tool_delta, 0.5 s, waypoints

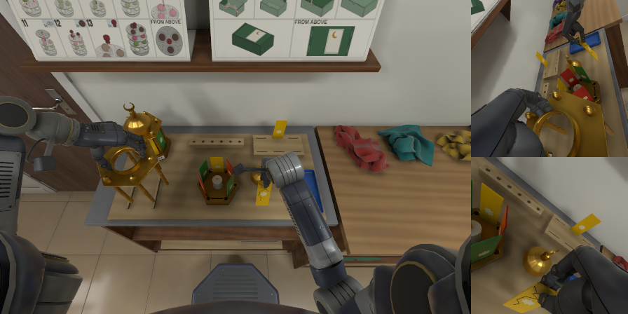R 101 636 305, 0 98 -17, 5 17 98, 0, tips 15 38 124, 24 51 126, 6 53 125, -10 43 57, -22 41 51. L -297 483 301, 0 100 0, -87 0 -50, 72, tips 16 -3 124, 24 -91 125, 6 -91 125, -10 -43 56, -22 -42 51. Base. Head 0 57. Camera 819, 0 84 54, 100 0 0

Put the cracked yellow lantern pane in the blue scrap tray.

R380536509529498505500t502508497i498495498m500497498r500500500l501500501 L502500498500500500485t501462495i498519500m500519497r500501500l500500500 B500500500
